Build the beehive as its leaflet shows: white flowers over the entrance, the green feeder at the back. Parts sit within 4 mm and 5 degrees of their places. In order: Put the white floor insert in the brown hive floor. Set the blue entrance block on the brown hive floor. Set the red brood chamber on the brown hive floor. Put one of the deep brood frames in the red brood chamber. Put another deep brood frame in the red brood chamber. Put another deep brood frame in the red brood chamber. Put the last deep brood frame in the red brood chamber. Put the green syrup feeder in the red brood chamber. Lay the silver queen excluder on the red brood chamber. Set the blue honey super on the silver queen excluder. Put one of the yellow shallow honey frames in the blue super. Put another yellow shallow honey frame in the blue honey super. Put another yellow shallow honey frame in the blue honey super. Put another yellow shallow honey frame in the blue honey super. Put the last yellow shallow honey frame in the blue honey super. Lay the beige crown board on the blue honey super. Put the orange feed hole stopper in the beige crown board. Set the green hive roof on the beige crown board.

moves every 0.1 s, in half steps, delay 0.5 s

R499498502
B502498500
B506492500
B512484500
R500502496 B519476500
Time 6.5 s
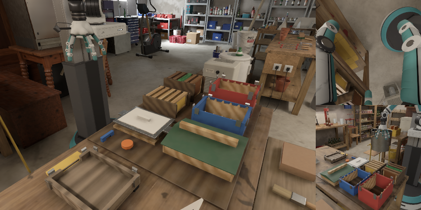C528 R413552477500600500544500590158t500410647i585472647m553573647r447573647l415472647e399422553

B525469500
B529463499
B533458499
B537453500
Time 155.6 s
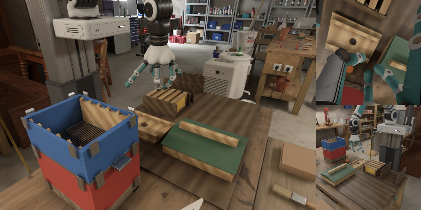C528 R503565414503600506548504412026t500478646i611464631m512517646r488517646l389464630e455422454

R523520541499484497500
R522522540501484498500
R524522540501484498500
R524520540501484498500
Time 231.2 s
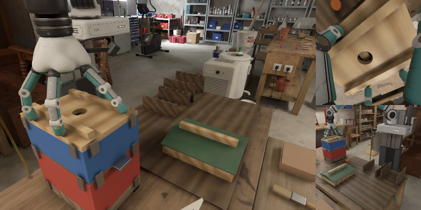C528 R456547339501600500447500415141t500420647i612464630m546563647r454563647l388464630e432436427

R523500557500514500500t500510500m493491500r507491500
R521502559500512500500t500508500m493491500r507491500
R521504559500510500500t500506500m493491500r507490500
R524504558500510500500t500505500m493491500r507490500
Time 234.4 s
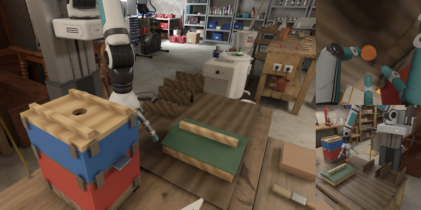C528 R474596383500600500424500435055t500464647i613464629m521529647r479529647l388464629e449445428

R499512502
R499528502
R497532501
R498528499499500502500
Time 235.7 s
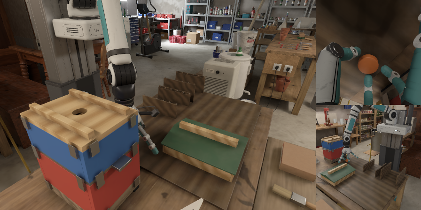C528 R474607382500600500424499435055t500464647i613464629m521529647r479529647l388464630e452454424

Rt500502498i498501502m498498498r502498498l501500500
Ri496501503l502500502
Ri496501504r501497498l502501502
Ri496501504l501500501
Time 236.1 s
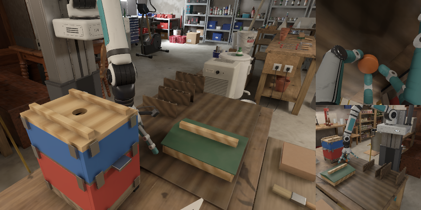C528 R474607382500600500424499435040t500472647i613464629m517523647r483523647l388464630e452454424

hold
Rt500503499i496501504m499499500r502498499
Ri498501501l501500501
R499494502
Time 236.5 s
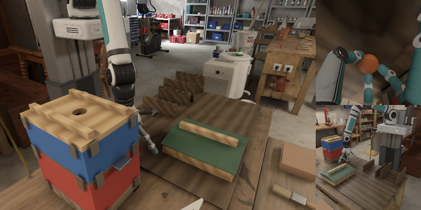C528 R474607382500600500424499435038t500473647i611464630m516522646r484522647l391464632e452454424

R499480502
R497460501
R497434501
R497412498
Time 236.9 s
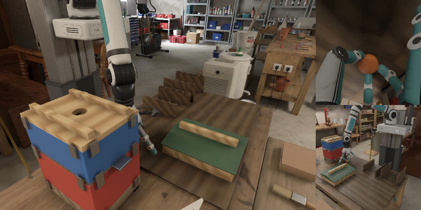C528 R474607382500600500424499435038t500473646i608465634m516521646r484522647l391465633e452454424

R496400495
R494396491
R493396488
R493396488
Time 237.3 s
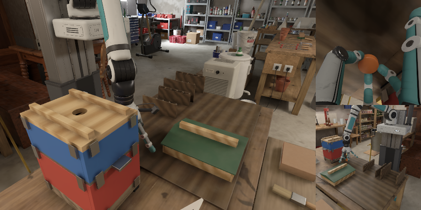C528 R474601382500600500424499435038t500473646i602467638m516522647r484522647l392465634e450447427

R493394488
R493396486
R488402474
R481408459
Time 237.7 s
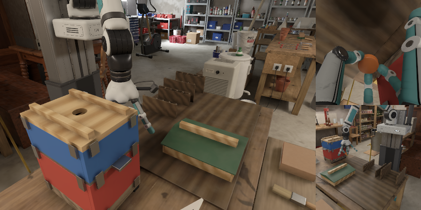C528 R473582381500600499424499435038t500473646i602467638m516522647r484522647l392465634e446435433

R475420443
R469434430
R463456417
R460476410
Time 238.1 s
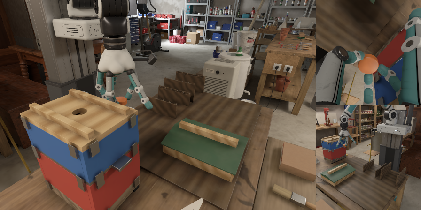C528 R472559378500600499424499435038t500473646i602467638m516522647r484522647l392465634e440423442

R461494413
R464502420i505498496m499498499r500498499
R473510442
R483514468
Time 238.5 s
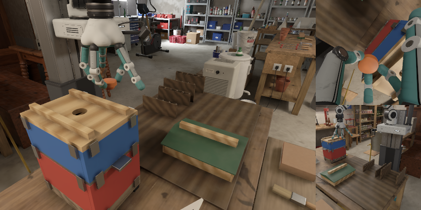C528 R467542366500600500424500435038t500473646i602467638m516522647r484522647l392465634e435421443

R493508488
R498500499
hold
hold
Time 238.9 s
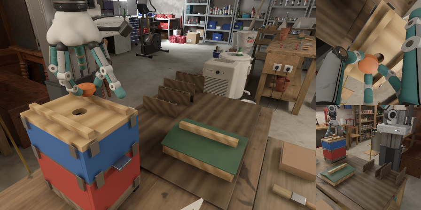C528 R459539346500600500424500435038t500473646i603467638m516522647r484522647l392465634e433429432

R498508503499500497500
R498518503
R498520503499500497500
R500516504
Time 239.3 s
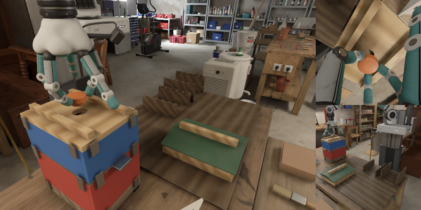C528 R457542341500600500424500435038t500473646i606466635m516521646r483522646l392465634e432433429

R500514504498500499500
R500512504
R498512503
R499510502
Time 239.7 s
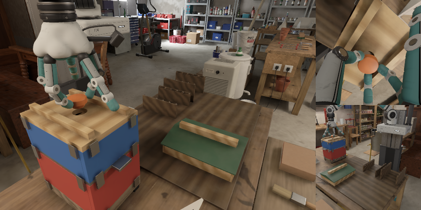C528 R457544341501600500424501435038t500473646i606466635m516521646r483522646l392465634e432434429

hold
hold
hold
Rt500501500i501500499m499499500r501499500
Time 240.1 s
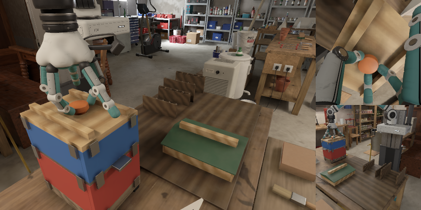C528 R457548341502600499424501435038t500473646i606466635m516521646r483522646l392465634e432435428

Rt500499500i501500500m499500500r500499500
Rm500501500r499500500
Ri501500499m501501500r499501500
Rt500499500r499502500
Ri499500501m502502500r499502500
Rt500496500m503504500r497505500
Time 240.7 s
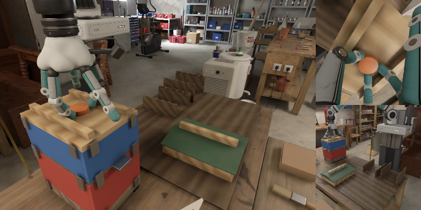C528 R457549341502600499424501435038t500473647i606466636m516522647r483522646l392465634e432436427

Ri499500501m504505500r496505500
Ri500499500m504505500
Ri501500500m504505500r499501500
R498490503m503504501r501499500
R498474503m503504501
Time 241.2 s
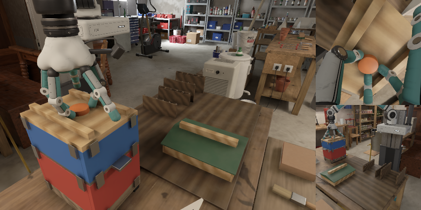C528 R457549341502600499424501435041t500471647i606466635m517522646r482523646l392465634e432436427

R504456505i502499499m501502501l499500499
R516442508t500499500i504498497m499499500l497499498
R541454522500498500500t500504500i507498494m498498500r502499500l495499495
R569480533500492500500t500505500m496495500r503497500
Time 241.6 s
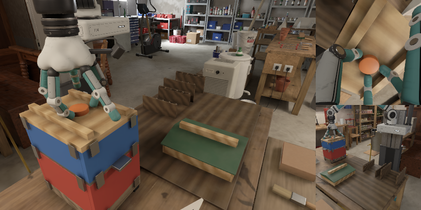C528 R457549341502600499424501435049t500468647i605466636m519525645r479527646l392465634e432436427

R587502542502488501500t500505500i504499496m497497500
R593508543500490500500t500504500m497497500r503497500
R591514544500492500500t500503500m497496500r503497500
R588522545500490500500r502497500
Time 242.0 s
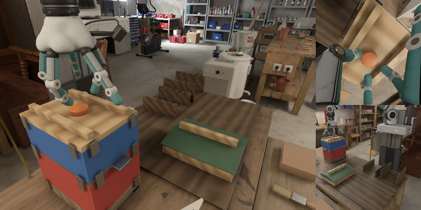C528 R461539343502600499424501435050t500468647i609465633m521527646r480526646l391464633e433431431

R584534543500490500500m499499500r500499500
R580546538500492500500t500503499i501499499m499499499r501499500l502501502
R577552535500492500500t500501500i503499497m499500500r500501500l500499500
R574556536501492498500t500502499i502499498m498498499r501499499l502500502
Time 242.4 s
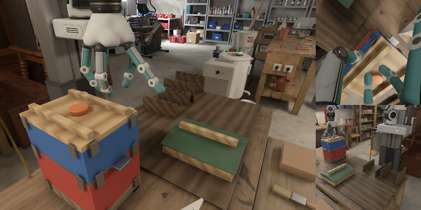C528 R479540351501600499429500430040t500474647i611464631m517524646r483523646l387464629e440431434

R573556535501492498500i499500500l503501503
R573556535498492499500t500499500i503499497m500499500r500499500l499500500
R574556536498492499500t500498501
R574556536500492500500i504499496r500500501
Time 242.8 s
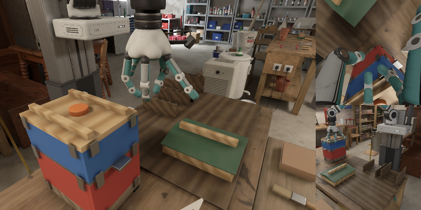C528 R497549360500600500434500425035t500476646i610464632m516522646r485521646l388464629e449434435

R574558536500492500500i504499496
R574558536501492498500
R571554534499492497500i502499498
R566550531498494499500
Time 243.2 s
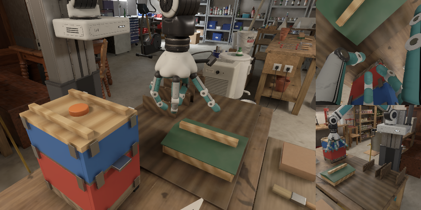C528 R514562368500600500439500421033t500477646i609465633m514520646r485520646l389464631e459443435

R555542526500496500500i502499498
R537530519500496500500i504499496
R521514511
R507504504499498497500
